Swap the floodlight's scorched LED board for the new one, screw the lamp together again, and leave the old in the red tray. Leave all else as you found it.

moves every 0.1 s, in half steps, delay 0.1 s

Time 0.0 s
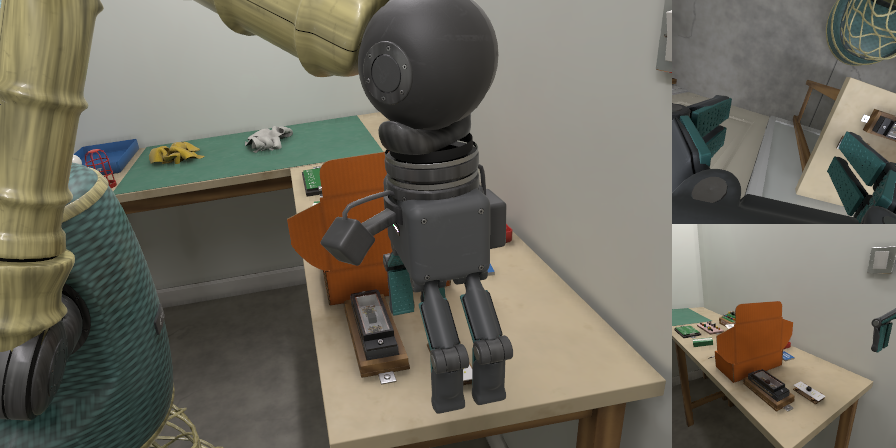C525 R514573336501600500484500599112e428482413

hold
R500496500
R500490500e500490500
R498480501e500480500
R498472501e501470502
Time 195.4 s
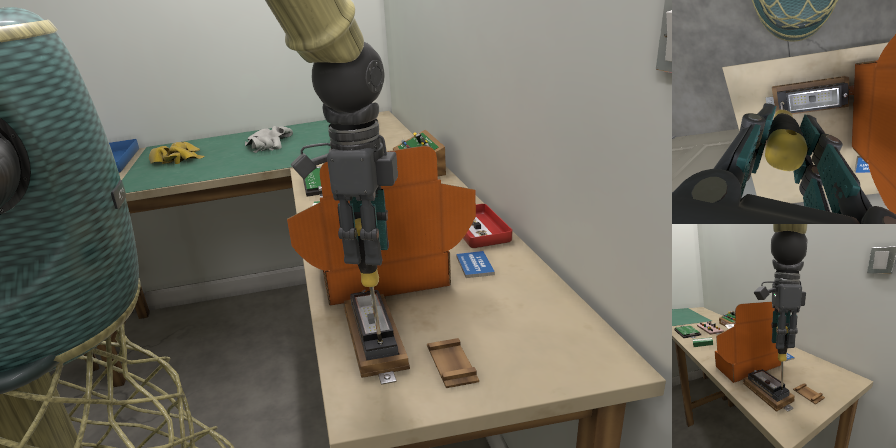C525 R501587411500600501535500594031e453432360

R503506500500554500500
R503506500498554501500
R503506500497554500500
R500506500497554500500
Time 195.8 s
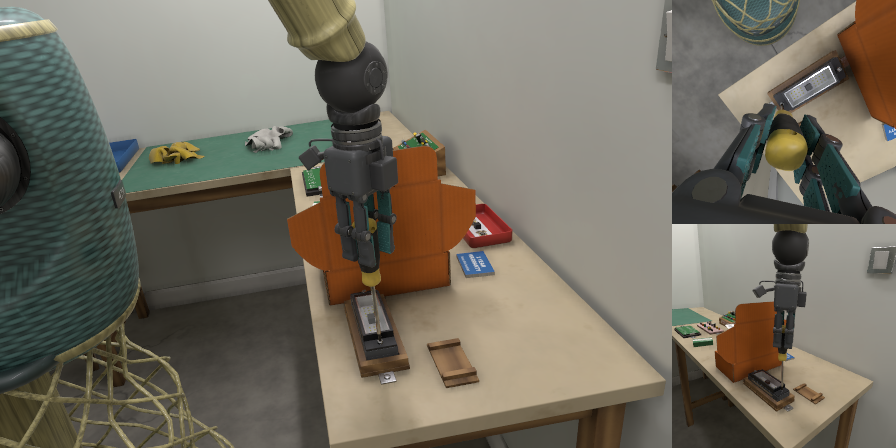C525 R502587411499600501570499572031e451429368

R502506499497554500500e491492553
R502506499497554500500
R502506499497554500500
R500506497497552500500
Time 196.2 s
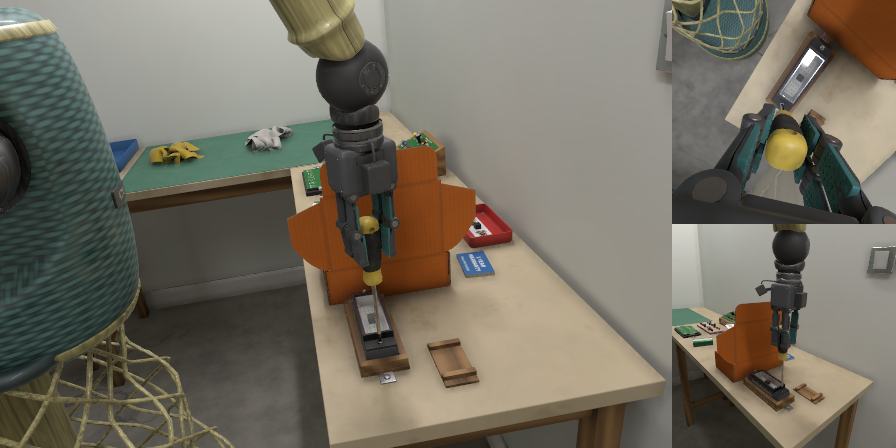C525 R503587411500600502592499538031e449427377

R500506497496532501500
hold
hold
hold
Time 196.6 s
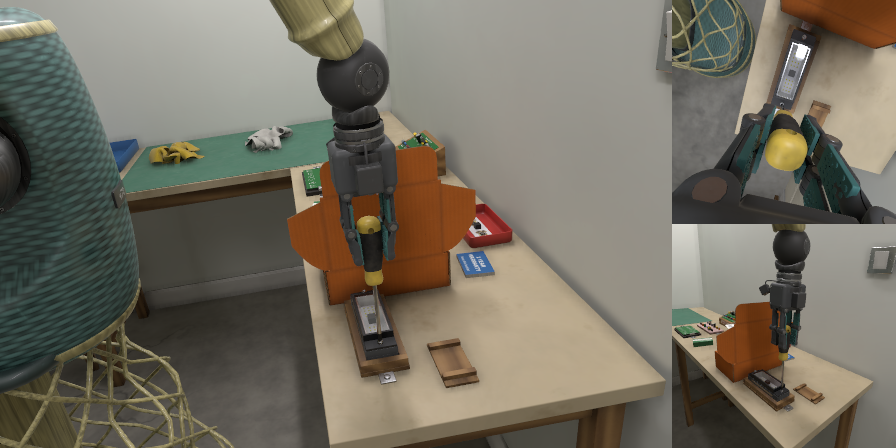C525 R503587411500600502599500515031e447427383

R497496500
R497488500e488494502
R498488501
R500492500500494500500
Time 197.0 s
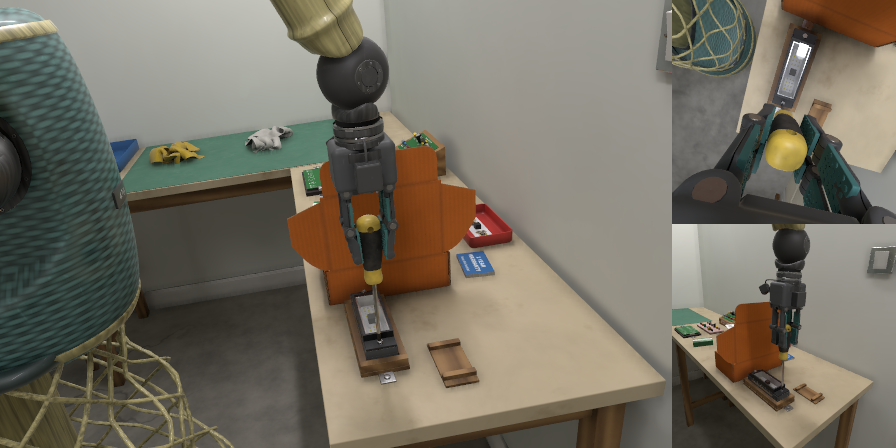C525 R503586411500600500599500515031e446426384

R502498499502456499500
R502500499502416499500
R500500497500400500500e522518419
R502500499500398500500
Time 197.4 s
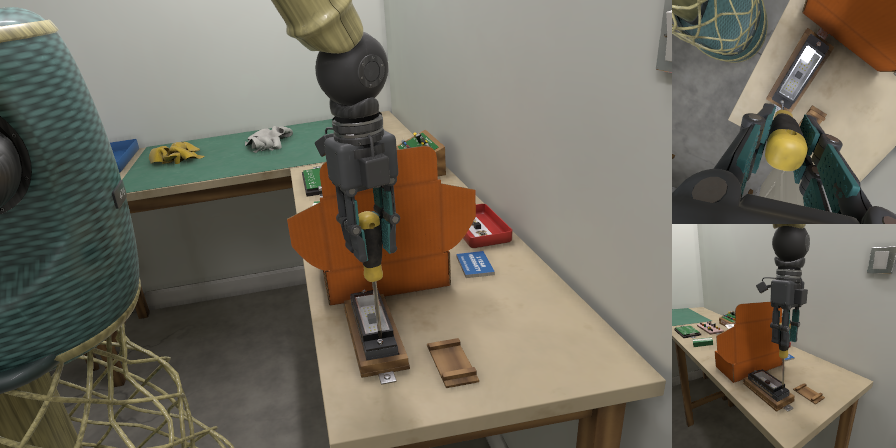C525 R503585411500600501589500546031e447427376

R501500502502398499500e526526410
R501500502500398497500e526532410
R502500499500398497500
R502500499500398500500
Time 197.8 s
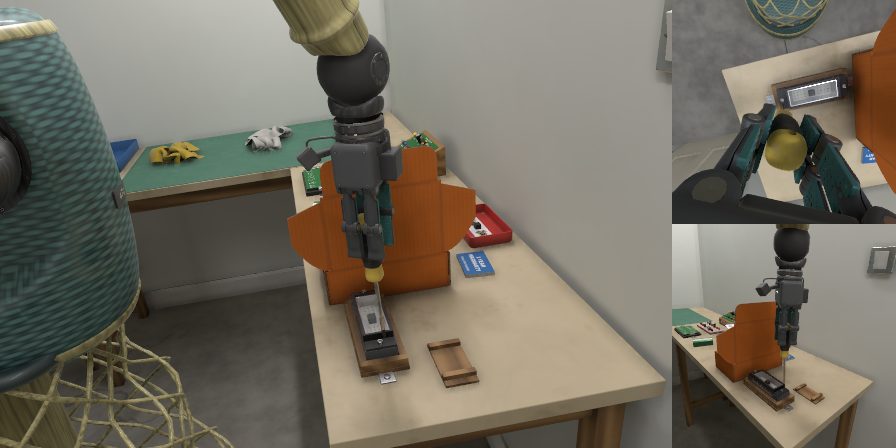C525 R503585411500600500529500596031e453433357

R500498500500396500500e526548413
R500500500500396500500
R500500500500398497500e525552422
R500500500500398497500
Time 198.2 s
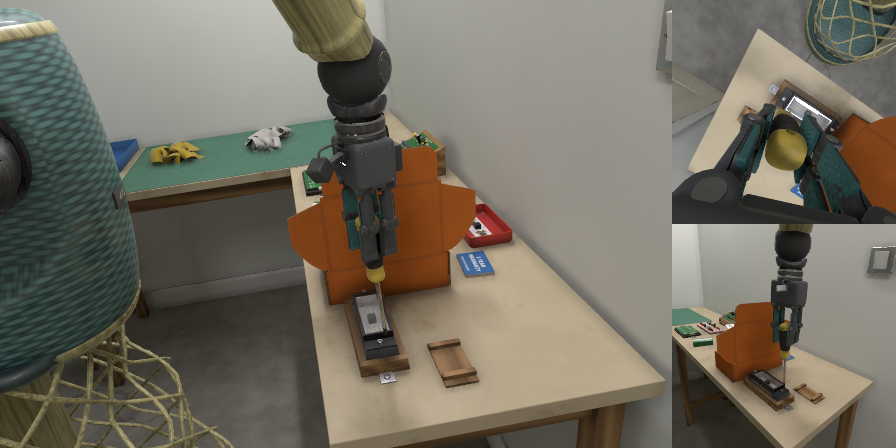C525 R503585411500600500451500587031e459443338

R500500500500396500500e520554435
R500500500500396500500
R502500499502396499500e516552446
R500500500500398497500e517552451
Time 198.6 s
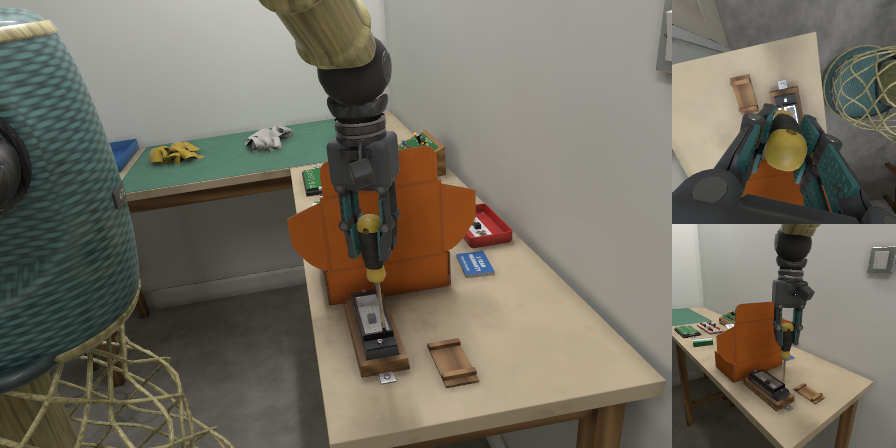C525 R503586410500600500403500526031e463454324

R500500500499398498500
R501500502500396500500e513546464
R500498503500396500500
R500500500500396497500e511542469
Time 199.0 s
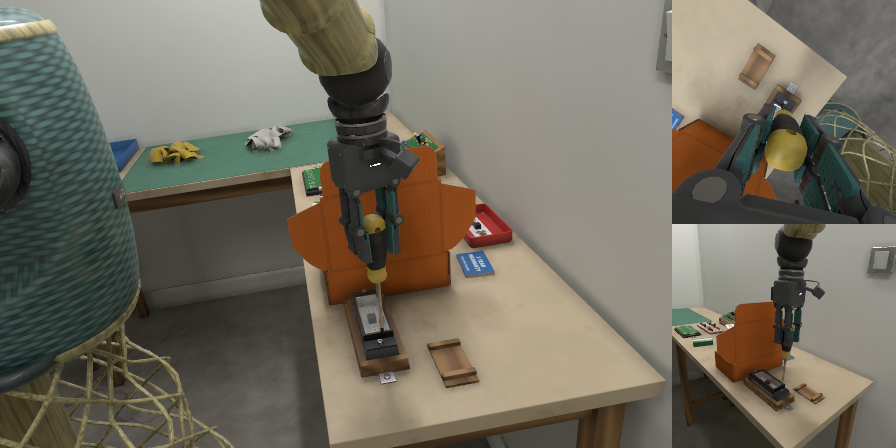C525 R504586410500600500414500449031e467465314

R500500500500398497500
R500500500500398500500e510538474
R500500500500396500500
R500500500499402498500e508534481
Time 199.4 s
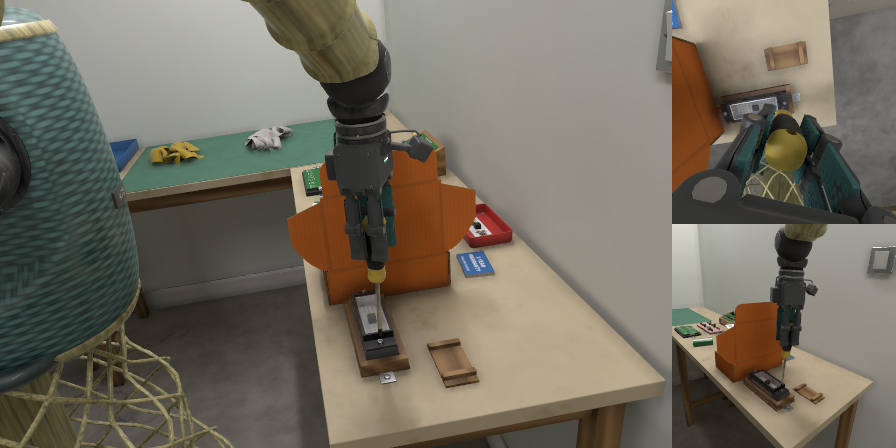C525 R504586410500600500476500403031e469473308

R498500501499434498500
R498498501500470500500
R500498503500490500500
hold
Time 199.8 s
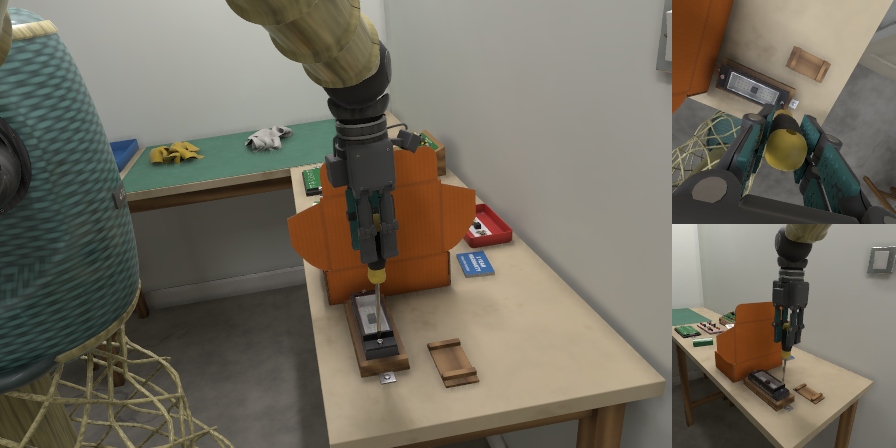C525 R504586410500600500527500404031e470478306

R500500500
hold
hold
R498500501500498500500
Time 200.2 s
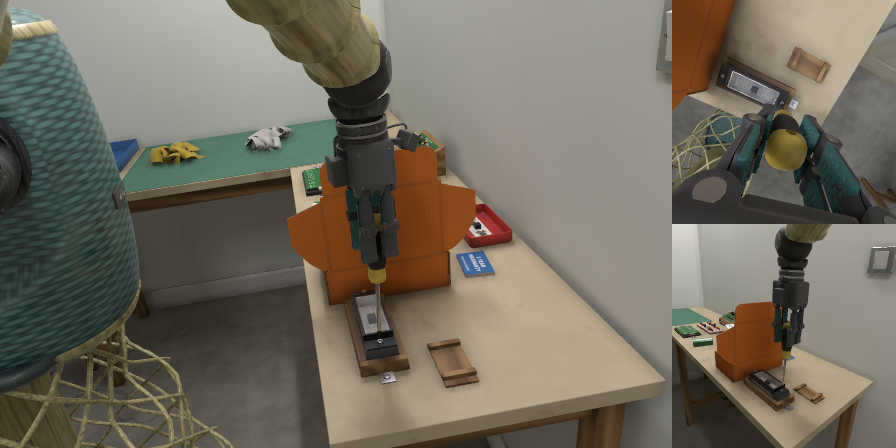C525 R504586410500600500528500404031e470478306

hold
R500502503
R501508502
R500514500
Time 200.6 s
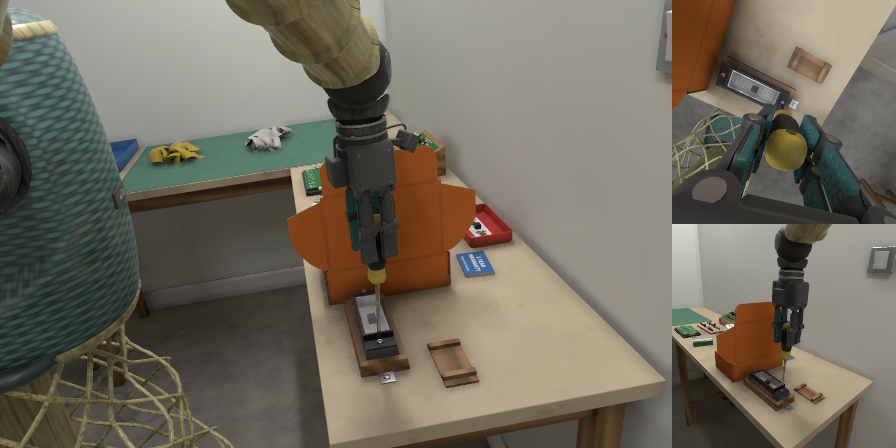C525 R504586410500600500529500404031e470478306

R500512500500508500500
R499506498500520500500
R499506498500536500500
R499506498501550502500e498494504
